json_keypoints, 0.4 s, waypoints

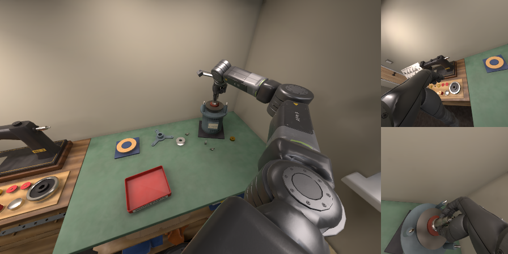R 472 -674 258, 0 -1 -100, 52 -85 1, 16, tips 15 29 124, 24 60 125, 6 61 126, -10 40 60, -21 40 54. L 530 146 418, 0 0 -100, -100 0 0, 96, tips 15 12 123, 21 -106 124, 4 -106 125, -13 -107 122, -28 -104 102. Base. Head -44 40. Camera 58 -61 649, 54 -53 -65, -69 -72 1
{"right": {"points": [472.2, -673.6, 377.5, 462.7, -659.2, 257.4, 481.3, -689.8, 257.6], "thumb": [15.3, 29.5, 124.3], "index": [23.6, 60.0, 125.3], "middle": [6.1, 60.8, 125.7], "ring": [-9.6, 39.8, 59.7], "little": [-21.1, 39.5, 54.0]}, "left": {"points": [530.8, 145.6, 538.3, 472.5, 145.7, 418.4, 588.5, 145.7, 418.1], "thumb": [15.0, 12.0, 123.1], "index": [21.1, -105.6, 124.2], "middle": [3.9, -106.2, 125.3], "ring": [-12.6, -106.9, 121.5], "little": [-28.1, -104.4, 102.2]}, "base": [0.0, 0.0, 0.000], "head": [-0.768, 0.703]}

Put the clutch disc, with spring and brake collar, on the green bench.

{"right": {"points": [471.9, -673.7, 382.6, 466.3, -665.5, 262.6, 477.2, -683.5, 262.7], "thumb": [17.4, 53.5, 115.4], "index": [22.4, 50.0, 121.4], "middle": [5.1, 47.8, 119.7], "ring": [-9.6, 40.8, 56.7], "little": [-21.3, 41.3, 51.5]}, "left": {"points": [530.6, 145.6, 538.3, 472.3, 145.7, 418.5, 588.3, 145.7, 418.2]}, "base": [-0.1, 0.0, -0.001]}
